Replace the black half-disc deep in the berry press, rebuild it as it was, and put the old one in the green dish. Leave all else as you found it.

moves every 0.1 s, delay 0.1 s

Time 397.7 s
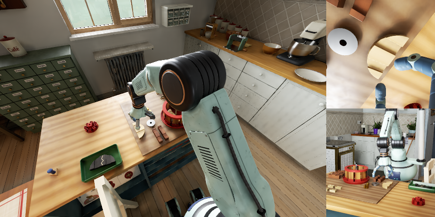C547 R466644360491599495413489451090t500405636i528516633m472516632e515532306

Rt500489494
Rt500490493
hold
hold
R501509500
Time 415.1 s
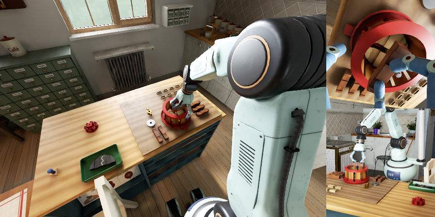C547 R528627377491598515452482586064t500431647i523511631m477511631e542517296

R500510499500499501500
R500521499
R500530500500499501500
R500533500
R500529500
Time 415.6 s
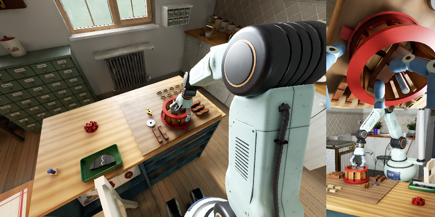C547 R528639377489598515451482585064t500431647i523511631m477511631e542521302

R500521500
R500513500
R500507499
R501503499
R501502499
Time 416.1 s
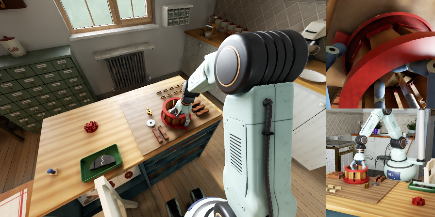C547 R528646377489598515451482585064t500431647i523511631m477511631e541523306

R501501498
R501501497
R501501499498500499500
R500501501496500497500
R498501502493500496500
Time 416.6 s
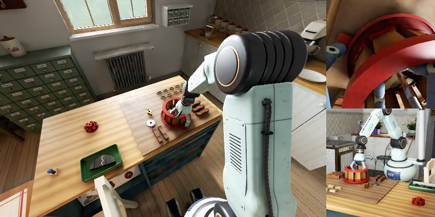C547 R528647377491599513451484586064t500431647i523511631m477511631e541523306

R498500503492500496500
R499500503493500496500
R499500502494500496500
R499499501496500498500
hold
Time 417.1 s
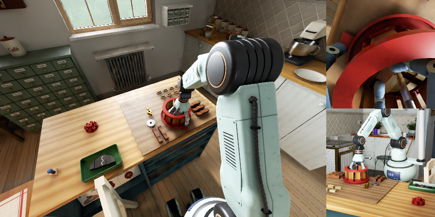C547 R528647377498600501450498587064t500431647i523511631m477511631e539527311

R500500500
hold
Ri502501499m498501499
Rm498502500
Ri503504502m497504502
Ri503504502m497504502
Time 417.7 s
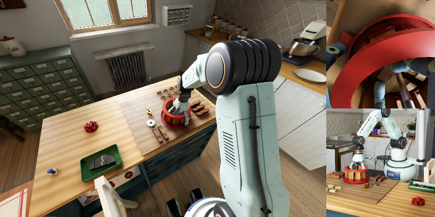C547 R528647377498600500450499587066t500431647i524512630m476512631e539528311

hold
Ri500501502m500501502
Ri499499501m502499501
Ri498499501m502499501
Ri499499501m501499501
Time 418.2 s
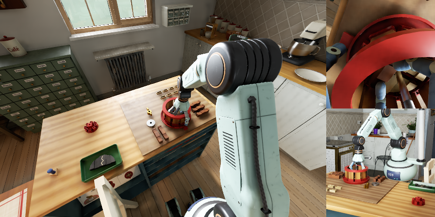C547 R528647377498600500450499587068t500431647i525514633m475514633e539528311

Rt500499499
Rt500498499i500500501m500500501
Rt500498500i500500501m500500501
Rm500500501
Ri501501501
R500496500i501501501m499501501
R500490500i501501501m499501501
R500482500i501500501m499501501
R500475500t500499500i501500501m499501501
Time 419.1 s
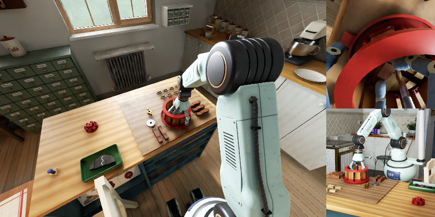C547 R528644377498600500450499587071t500429647i526515636m474515636e539526309

R500465500i501500501m499500501
R500459500i501501501m499500501
R500465500i501501501m499500501
R500476500t500499500i501501501m499501501
R500488501m499501501
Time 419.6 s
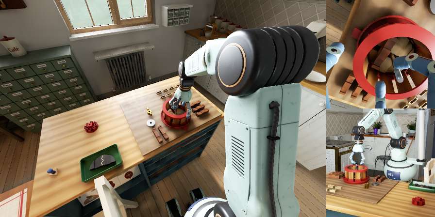C547 R528626377498600500450499587074t500428647i527515637m473515637e541520301

Ri501500501m499501501
R500500500
Ri501501501m499500501
R499501499500501500500t500514500i500500495m500500495
R492503494500506500500t500522500
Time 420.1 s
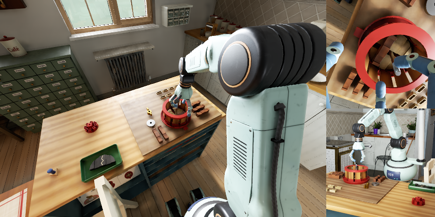C547 R528624377498600500450499587076t500427647i528516638m472516638e541520301

R484505487500514500500t500521500m500500495
R475508479499525500500t500516500
R470510475499534500500t500511499
R470510475499539499500t500511494
R472509476499541499500t500511491
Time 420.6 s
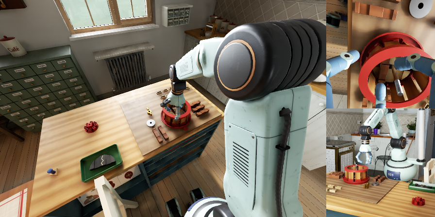C547 R516628368499600500491500600057t500454646i528516633m472516633e538518297

R472509477499542500500t500509491
R472509477500542500500t500507492
R471510476500542500500t500506495i498499499m502499499
R470510476499540500500t500508498i490494495m510494495
R470512475499536500500t500500499i500500499m500500499
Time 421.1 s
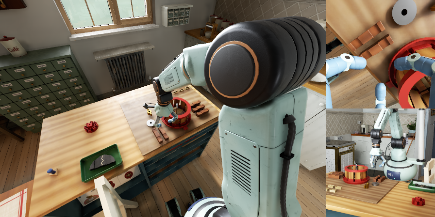C547 R498634353500600500570500572044t500469634i526515632m474515632e531517293

R472515476500531500500t500499499m498501501
R481517484500518500500t500497498i505503502
R491517492
R497510498
R500503500500500501500
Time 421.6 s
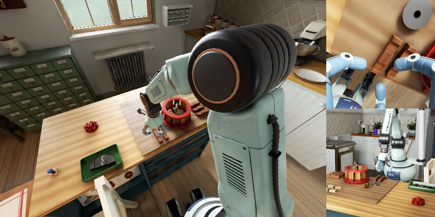C547 R490642346501600500587499548047t500468633i527515632m473516633e526519294

hold
hold
Rt500489506
Rt500478509
Rt500478508
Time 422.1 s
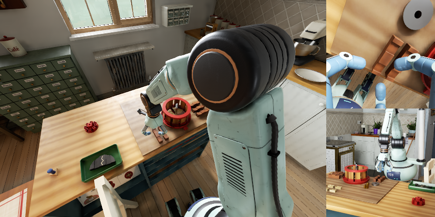C547 R490642346500600500588500548051t500463636i527515632m473516633e526519294

Rt500482506
Rt500490503
Rt500494502
Rt500495502
Rt500493502
Rt500492502
hold
Rt500497501
hold
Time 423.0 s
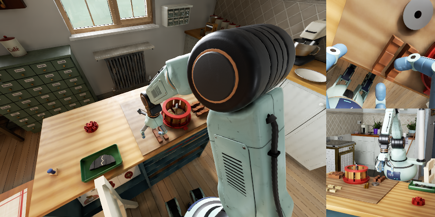C547 R490642346500600500588500548072t500431646i527515632m473516633e526519294

R500501500
R500509500
R500517501t500499500
R500522501
R500523500
R500519499
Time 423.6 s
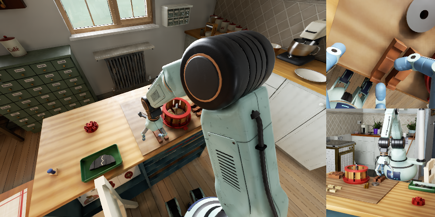C547 R490649346500600500588500548073t500430647i527515632m473516633e524522297

R500513500
R500506500
hold
hold
R500500500
Ri496498502m504498502
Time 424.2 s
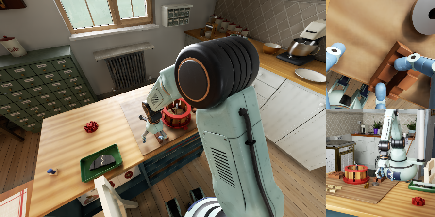C547 R490654346500600500588500548073t500430647i527515632m473516633e522524300

hold
Ri496498501
Ri493496496m507496496
Rt500499500i493496496m507496496
Ri493496496m507496496
Ri492497496m508497496
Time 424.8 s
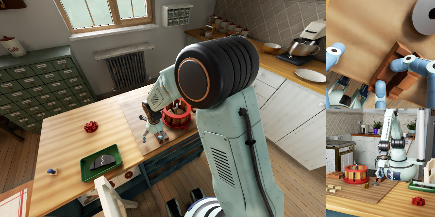C547 R490654346500600500588500548065t500430647i522512632m477512633e522524300

Rt500501500i492498496m508498496
Rt500502500
Ri492499496
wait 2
R500492500i496500498m505500498
R500483500
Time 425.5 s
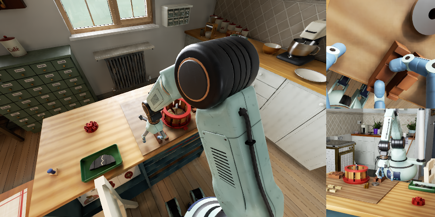C547 R490654346500600500588500548063t500431647i522510632m477511633e523524300

R501472502
R503462506500501500500i495500498m505499498
R509455515499507499500
R515455526498515499500
R519463535497528498500
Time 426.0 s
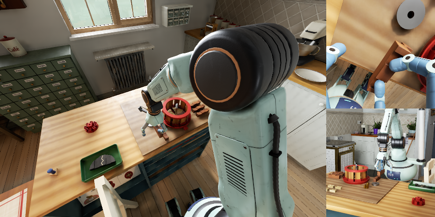C547 R491637349500600500590500544063t500431647i522511632m477511633e528518294

R521474538497539496500
R521482538497543495500
R520486536497543495500
R520487536498543494500
R521487537498543493500
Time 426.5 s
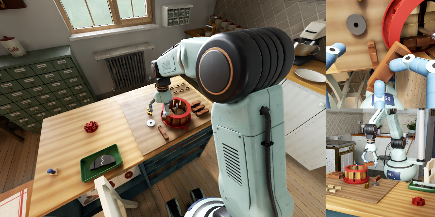C547 R503622369504600492597495477063t500431647i522511632m477511633e531522301

R522487539498543492500
R523490542499540492500
R522506538500529494500
R518522531500517496500
R510526518501507498500
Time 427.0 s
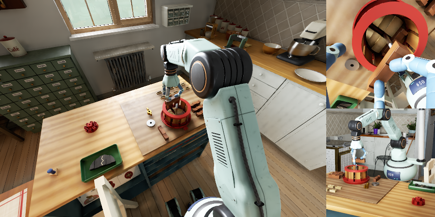C547 R515618390508599485555483418063t500431647i522511632m477511633e532536317

R504521507
R500511501
hold
hold
R500500499
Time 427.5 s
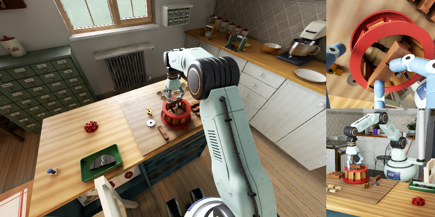C547 R518627395509598485549483415063t500431647i522511632m477511633e532542323

hold
R500500500
R500502500
R500511500498500500500
R500521500497499499500
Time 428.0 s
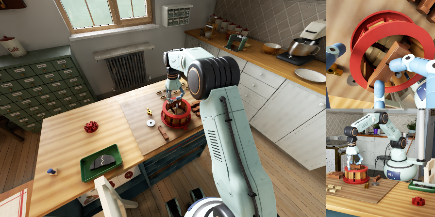C547 R518628395509598485549482415063t500431647i522511632m477511633e532543323

R500530500
R499533500
R500528500
R500521500
R500514500
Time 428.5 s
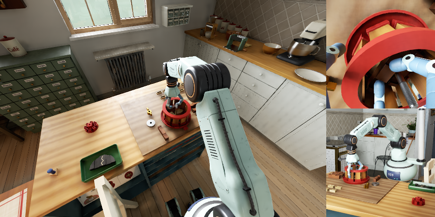C547 R518642394510598482550480416063t500431647i522511632m477511633e531548327

R500508500
R500504500
R500502501
R499500503
R498500503
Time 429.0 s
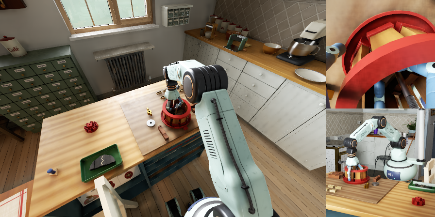C547 R518647395510598483550480416063t500431647i522511632m477511633e531550328

R499501501502500501500
R501501499504500503500
R502500498507500504500
R502500497508500505500
R501500497507500504500
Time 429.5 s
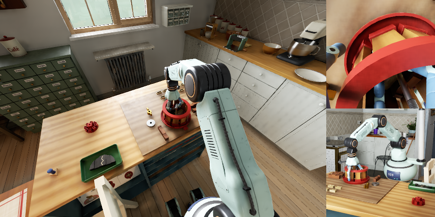C547 R518647395505599490551489414063t500431647i522511632m477511633e532545325

R501500498506500503500
R500499499504500502500
R500499499
hold
hold
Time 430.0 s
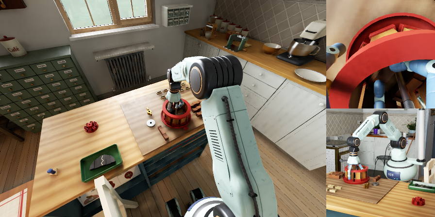C547 R518647394501600498551497414063t500431647i522511632m477511633e534541322

Ri502501499m498501499
hold
Ri504504502m497504502
Ri503504502m497504502
Ri503504502m496504502
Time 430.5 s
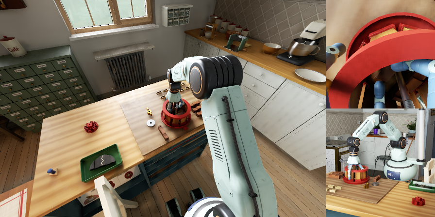C547 R518647394501600498551497414068t500431647i525514633m475513634e534541322

Ri501501501m498502501
Ri499500501m500500501
hold
Ri498499501m502499501
Rt500498500m501500501
Ri500500501
Rt500498500i501500501m500500501
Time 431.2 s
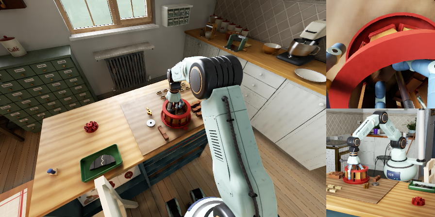C547 R518647394501600498551497414070t500429647i525514635m474515636e534541322

Ri501500501
R500496500t500499500i501500501m500500501
R500490500i501501501
R500482500i501501501m499501501
R500475500i501501501m499501501
R500465500i501500501m499501501
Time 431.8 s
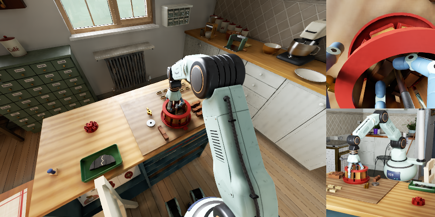C547 R518643394501600498551497414072t500428647i526515636m474515637e534539321

R500459500t500499500i501500501m499501501
R500464501i501500501m499501501
R501476501i501501501m499501501
R500488500i501501501
R500496500i501501501m499500501
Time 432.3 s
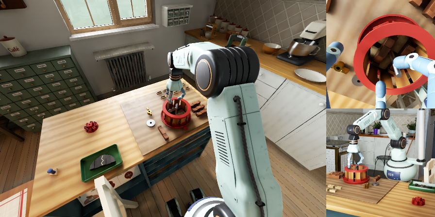C547 R518625395501600498551497414075t500427647i527515638m473516638e535533316

Rm499500501
Ri501500501m499500501
R501499500t500514500i500500494m500500494
R506492500500496500500t500522500i500500495m500500495
R513486499500490501500t500521500i500500495m500500495
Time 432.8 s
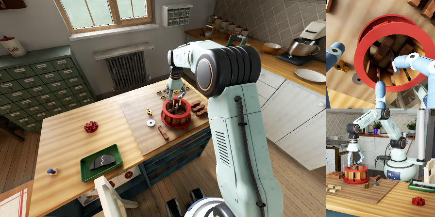C547 R518623394501600497551497414071t500433647i528516636m472516637e535533315

R522490498500477501500t500516500i500500498m500500498
R527499498500463501500t500512498
R527503499500458501500t500512494m500500499
R525504498500457501500t500511491
R523504498500456501500t500509490
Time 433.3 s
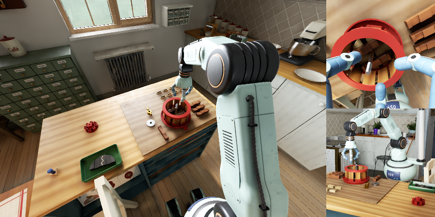C547 R531621394500600498590499456054t500459643i528516633m472516633e540529313

R522503499500456501500t500507492
R521503498500457500500t500505496i498499499m502499499
R521503498500456500500t500506499i491495496m509495496
R520503499500456501500t500500499i500501500m499500500
R519503499500457501500t500499498m498501501
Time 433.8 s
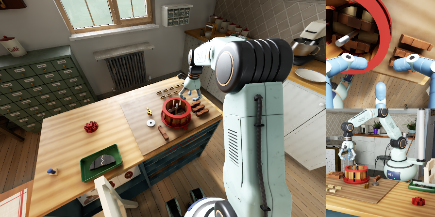C547 R544623393500600498590501544039t500470634i523513630m477513631e546528312

R519503499501456501500i505503502
R520502499501456500500
R521502498500457500500
R521503498500457500500
R522505498500457500500
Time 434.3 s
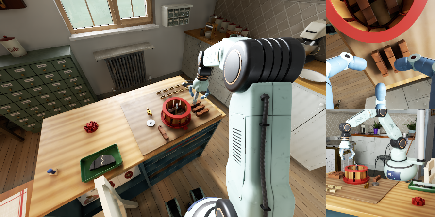C547 R555624392500600499527501596048t500468632i527516632m473516633e550528312

R523505499500457500500
R526509499500456500500
R527514498500459500500
R525525498500472500500
R521533498500485500500
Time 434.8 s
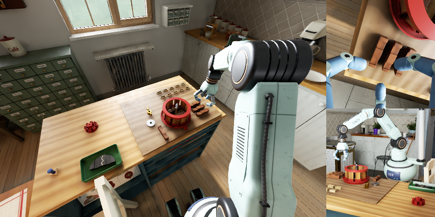C547 R569631391500600499457501590048t500468632i527516632m473516633e555530315

R512531499
R505523500
R501512500
hold
hold
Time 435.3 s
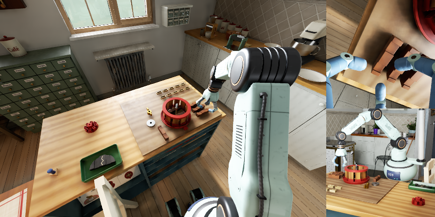C547 R573642391500600499452501588048t500468632i527516632m473516633e557534318

Rt500489506
Rt500478509
Rt500478508
Rt500482506
Rt500490503
Rt500494503
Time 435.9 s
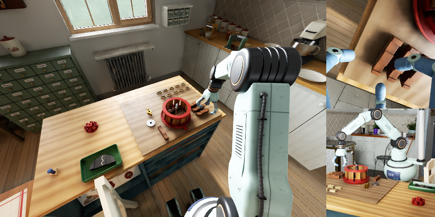C547 R573642391500600499452501588064t500443643i527516632m473516633e557534318

Rt500495502
Rt500493502
Rt500492502
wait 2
R500509499500499500500
R500518499
R499523499
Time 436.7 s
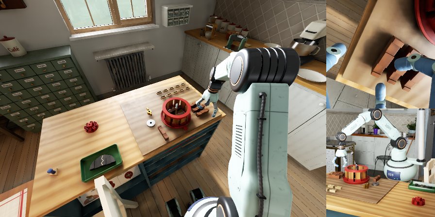C547 R572645391500600499452501588072t500431647i527516632m473516633e557535319

R500524500t500499500
R500518500
R500512500
R500506500t500499500
hold
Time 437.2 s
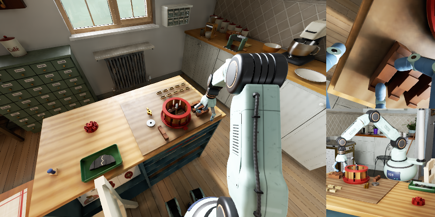C547 R572654391500600499452501588073t500430647i527516632m473516633e558539322

hold
Ri497498502m504498502
hold
Ri497498502
Ri493496496m507496496
Ri493496496m507496496
Ri493496496m507496496
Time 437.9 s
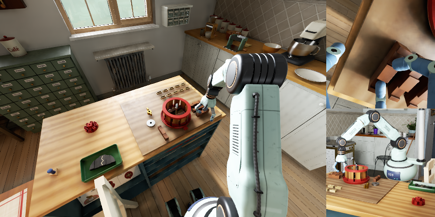C547 R572654391500600499452501588068t500429647i524514634m477513634e558539323

Ri493497496m507497496
hold
Rt500501500
Rt500502500
Rm508500497
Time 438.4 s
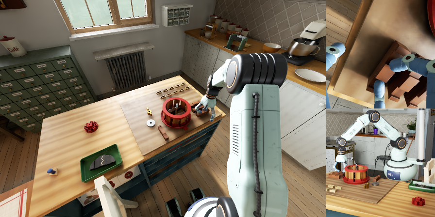C547 R572654391500600499452501588064t500430647i523511632m478510632e558539323

hold
R500499500
R500492500i495500498m505500498
R500482500
R500469500
